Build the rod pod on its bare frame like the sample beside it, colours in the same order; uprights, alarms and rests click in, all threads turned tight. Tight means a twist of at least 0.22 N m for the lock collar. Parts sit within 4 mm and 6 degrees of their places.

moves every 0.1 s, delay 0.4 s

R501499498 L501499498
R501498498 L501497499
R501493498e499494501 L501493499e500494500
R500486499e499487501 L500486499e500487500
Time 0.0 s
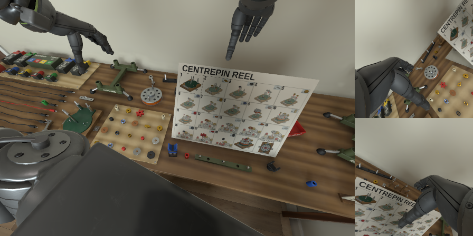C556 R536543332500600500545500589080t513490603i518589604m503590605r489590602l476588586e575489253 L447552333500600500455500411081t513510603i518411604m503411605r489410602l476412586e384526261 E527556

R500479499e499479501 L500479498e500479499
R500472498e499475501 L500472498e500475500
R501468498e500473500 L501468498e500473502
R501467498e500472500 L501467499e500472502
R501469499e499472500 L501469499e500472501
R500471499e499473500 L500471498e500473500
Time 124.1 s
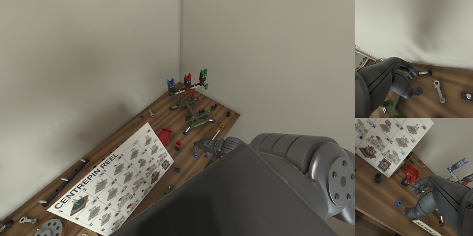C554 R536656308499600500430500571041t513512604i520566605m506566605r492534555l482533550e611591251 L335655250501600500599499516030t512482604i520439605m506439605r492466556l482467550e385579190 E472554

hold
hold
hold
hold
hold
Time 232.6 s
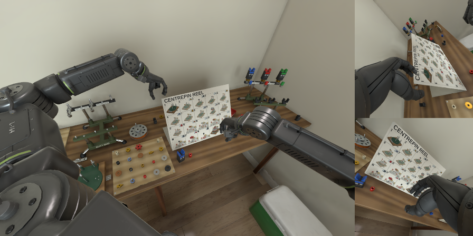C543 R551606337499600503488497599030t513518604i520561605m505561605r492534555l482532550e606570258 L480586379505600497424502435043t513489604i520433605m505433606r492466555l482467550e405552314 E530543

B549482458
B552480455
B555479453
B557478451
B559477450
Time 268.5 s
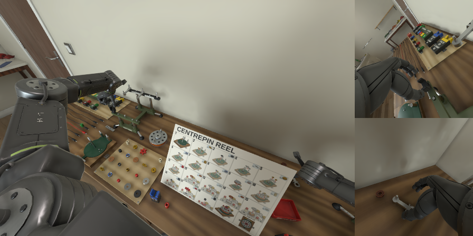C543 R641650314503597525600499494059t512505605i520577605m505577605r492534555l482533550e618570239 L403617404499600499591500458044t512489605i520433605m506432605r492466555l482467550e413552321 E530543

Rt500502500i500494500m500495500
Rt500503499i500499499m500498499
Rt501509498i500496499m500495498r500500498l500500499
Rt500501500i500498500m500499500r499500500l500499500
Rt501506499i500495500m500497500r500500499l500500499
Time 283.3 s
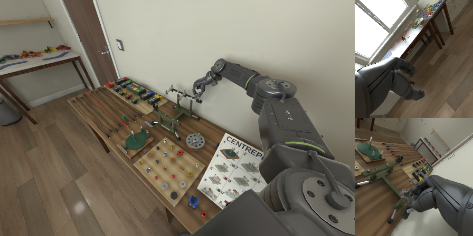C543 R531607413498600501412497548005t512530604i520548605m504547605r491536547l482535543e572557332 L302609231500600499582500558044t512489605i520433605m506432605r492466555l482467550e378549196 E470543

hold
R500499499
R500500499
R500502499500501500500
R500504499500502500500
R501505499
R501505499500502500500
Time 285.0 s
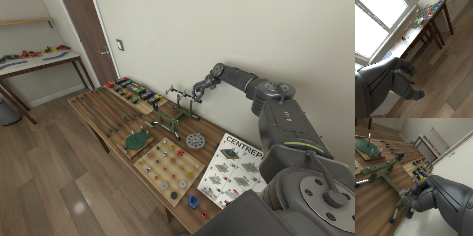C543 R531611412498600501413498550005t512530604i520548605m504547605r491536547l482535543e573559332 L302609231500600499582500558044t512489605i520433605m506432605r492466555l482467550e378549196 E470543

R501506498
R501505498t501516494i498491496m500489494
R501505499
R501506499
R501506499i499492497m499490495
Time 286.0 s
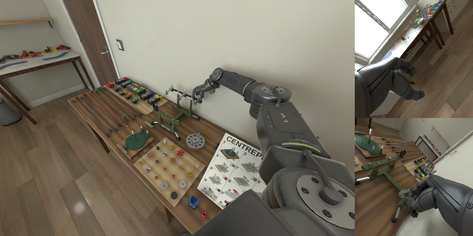C543 R531617412498600501414498550005t512530604i519548604m505547605r491536547l482535543e572561332 L302609231500600499582500558044t512489605i520433605m506432605r492466555l482467550e378549196 E470543

Rt500501500i500499500m500499500
Rt500499500i500501500m500501500
R501498498t500499500i500502500m500502500
R501493498500501500500t500499499i500503499m500502499e500493501
R501485498t500498500i500503500m500503500
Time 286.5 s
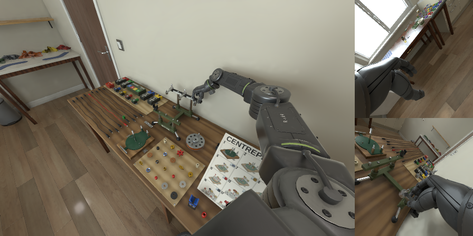C543 R530618412498600501413498550006t512529605i519548605m504547605r491536547l482535543e572562332 L302609231500600499582500558044t512489605i520433605m506432605r492466555l482467550e378549196 E470543

R501476498t500495500i500506501m500507500r500499503l500499503
R502471498m501507500
R502477499i501503500r500499506l501498503
Rm501502500r500499504l501499504
R501495499r500500503
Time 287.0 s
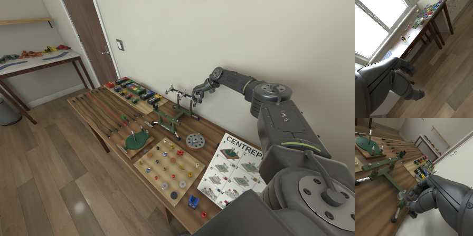C543 R530615412498600501413498550012t512526605i519552605m504550605r491536547l482535543e572560332 L302608231500600499582500558044t512489605i520433605m506432605r492466555l482467550e378549196 E470543

Ri500501500r500500502l500500503
Rr500500502
hold
R500499491t500494500i500505500m500505500
R498499477t500491500i500508500m500509500
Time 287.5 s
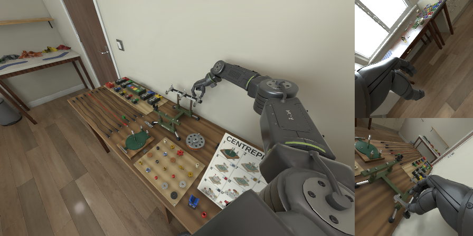C543 R531608412498600501414498550021t512522605i520556605m505556605r491534554l482533549e573556331 L302608231500600499582500558044t512489605i520433605m506432605r492466555l482467550e378549196 E470543

R496500458
R494499440i500504500
R494499433
R494499436
R495500452
R497500472499500500500
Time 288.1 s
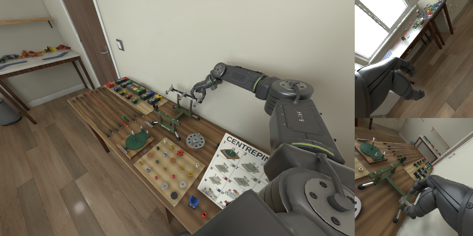C543 R530608404498600501414498550037t512515605i520564605m505565605r491534555l482533550e580555328 L302609231501600499582500558044t512489605i520433605m506432605r492466555l482467550e378549196 E470543

hold
hold
hold
hold
hold
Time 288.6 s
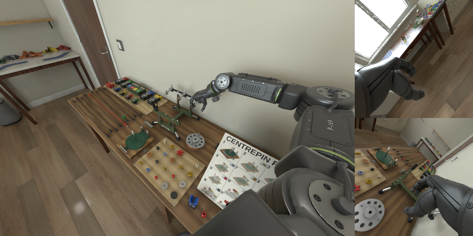C543 R528608385498600502414498550039t512514605i520565605m505565605r491534555l482533550e596554318 L302608232500600499582500558044t512489605i520433605m506432605r492466555l482467550e378549197 E470543

B500500495
R500499499 B499501486
B498502475
B497503464
B497503454
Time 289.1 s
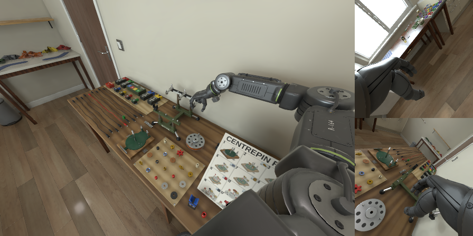C543 R528608384498600501414498550039t512514605i520565605m505565605r491534555l482533550e597554317 L302608231500600499582500558044t512489605i520433605m506432605r492466555l482467550e378549197 E470543

B497504446
B496504438
B495505431
B495505425
B495506421
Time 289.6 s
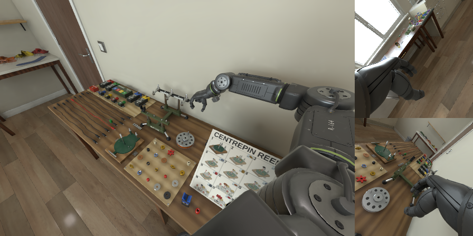C543 R528608384498600501414498550039t512514605i520565605m505565605r491534555l482533550e595554319 L302609231501600499582500558044t512489605i520433605m506432605r492466555l482467550e379549194 E470543

B495506417
B494506416
B494506416
B494506417
B495506419
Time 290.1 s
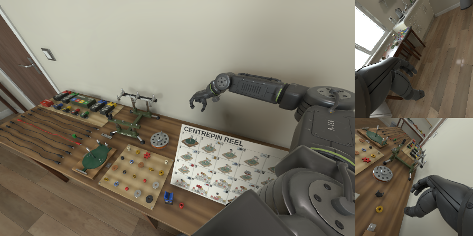C543 R527608384498600501414498550039t512514605i520565605m505565605r491534555l482533550e594554320 L302608231500600499582500558044t512489605i520433605m506432605r492466555l482467550e379549193 E470543

B495506423
B496505428
B496505434
B496504442
B496503451
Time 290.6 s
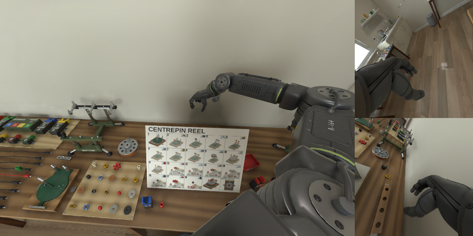C543 R527608384498600501414498550039t512514605i520565605m505565605r491534555l482533550e594554320 L302608231500600499582500558044t512489605i520433605m506432605r492466555l482467550e379549193 E470543

B497502460
B498502470
B499502481
B500501491
hold
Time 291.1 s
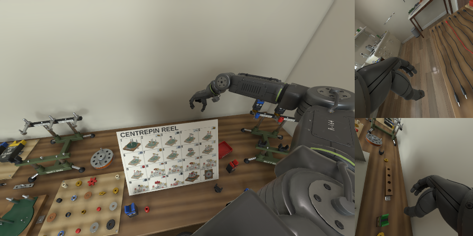C543 R527608384498600501414498550039t512514605i520565605m505565605r491534555l482533550e595554319 L302608231500600499582500558044t512489605i520433605m506432605r492466555l482467550e378549195 E470543

hold
hold
hold
Ri500501501
Rt501495501i499507502m500492496
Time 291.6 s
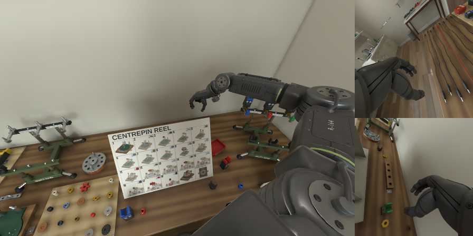C543 R527608384498600501414498550039t512514605i520565605m505565605r491534555l482533550e597554317 L302609231501600499582500558044t512489605i520433605m506432605r492466555l482467550e378549197 E470543

Rt500487501i496515501m499481485
Rt500480499i495519498m500474470
Rt500482498i494516497m501480467
Rt500488498m501491475
Rm500499489
Rm500500494
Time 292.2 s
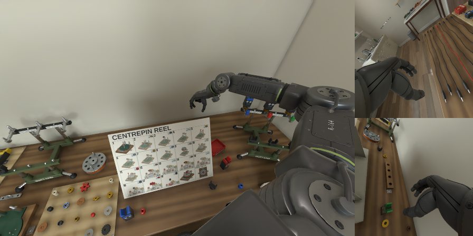C543 R527608384498600501414498550043t512508606i518573607m504556599r491534555l482533550e597554317 L302608231500600499582500558044t512489605i520433605m506432605r492466555l482467550e378549197 E470543

hold
R502503504t500509501i500496501
R506510515t500515501i500490501
R511524524t500515501i500489501
R516541527499501499500t500512500i500488500
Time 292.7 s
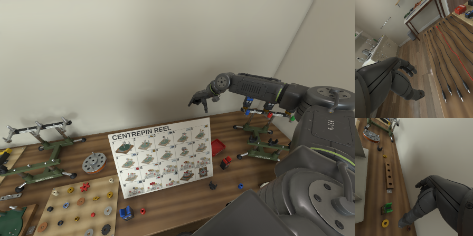C543 R527608384498600501414498550060t512490603i513589604m505537564r491534555l482533550e597554317 L302608231500600499582500558044t512489605i520433605m506432605r492466555l482467550e378549197 E470543

R519556521t500506500i500487500
R518566507t500506500i500489500
R517571494t500505500i500495500
R515572484501501499500t500503500i500497500
R513567481t500499500i500499500e495522501
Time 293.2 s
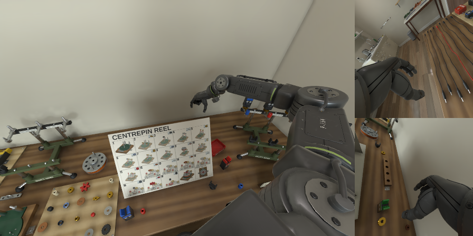C543 R530615390498600500414498550038t512506605i513576605m505536562r491534555l482533550e593556320 L302608232500600499582500558044t512489605i520433605m506432605r492466555l482467550e378549197 E470543

R510559484t501504500i501493500
R507544489t500501500i500499500
R504526494i500501500
hold
hold
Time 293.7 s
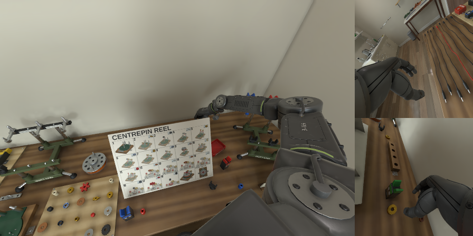C543 R536643389500600500414500551026t512512605i513565605m505536562r491534555l482533550e590565322 L302608231500600499582500558044t512489605i520433605m506432605r492466555l482467550e378549197 E470543

hold
hold
hold
hold
hold
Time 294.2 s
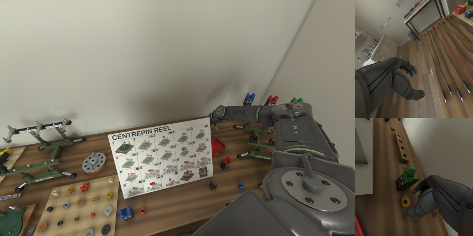C543 R538654387500600500414500552025t513513605i513565605m505536562r491534555l482533550e588570322 L302608231500600499582500558044t512489605i520433605m506432605r492466555l482467550e378549197 E470543

R500499500
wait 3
R501510499
R501519499
R501524498499500500500
R501521499
R501513499
R501506499
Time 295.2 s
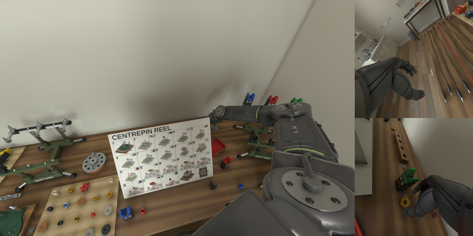C543 R538655387500600500414500552025t513513605i513565605m505536562r491534555l482533550e588570322 L302608231500600499582500558044t512489605i520433605m506432605r492466555l482467550e378549197 E470543

hold
hold
hold
hold
Rt500505500i500495500
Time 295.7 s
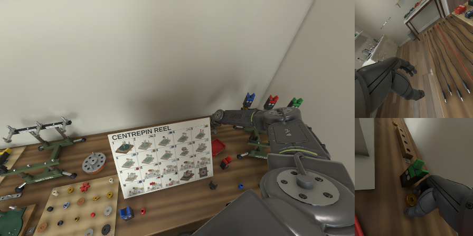C543 R538662387500600499414500552025t513513605i513565605m505536562r491534555l482533550e585575322 L302608231500600499582500558044t512489605i520433605m506432605r492466555l482467550e378549197 E470543

hold
Rt500505500
Rt500505500i500495500
Rt500505500i500495500
Rt500505500i500495500
Rt500505500i500494500
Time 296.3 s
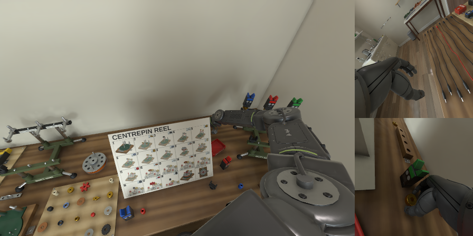C543 R538662387500600500414500552020t512517605i513563605m505536562r491534555l482533550e585575323 L302608232501600499582500558044t512489605i520433605m506432605r492466555l482467550e378549197 E470543

Rt500505500i500494500
Rt500503500i500493500
Rt500504498i501493498
Rt501510497i502488497m500500498r500500498l501500498
Rt501514495i502484495m500500497
Rt501514496i502485496r500500498
